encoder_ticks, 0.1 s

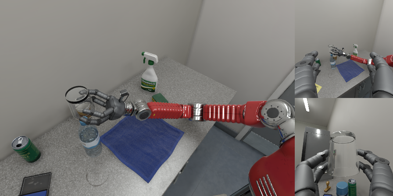R joints 29 40 -10 95 -130 -2 -96, 695 -384 1230, 88 18 43, 19 -98 2, 65, tips 18 -42 147, 18 39 146, -18 42 146, -18 -44 147. L joints 68 25 -11 114 -83 77 -95, 444 60 1420, 20 -97 -12, -98 -19 -6, 126, tips 18 74 147, 18 -74 147, -18 -74 147, -18 74 147. Torso joints 479. Camera 573 22 1672, -16 -68 -72, -98 17 6
2379,2507,1936,3128,564,2027,959,65,18,-42,147,18,39,146,-18,42,146,-18,-44,147,2821,2330,1928,3349,1104,2927,971,126,18,74,147,18,-74,147,-18,-74,147,-18,74,147,479

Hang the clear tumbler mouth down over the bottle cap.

2388,2512,1912,3116,572,1992,969,51,18,-18,142,18,6,137,-18,9,139,-18,-9,139,2821,2330,1928,3350,1105,2927,971,126,18,74,147,18,-74,147,-18,-74,147,-18,74,147,479
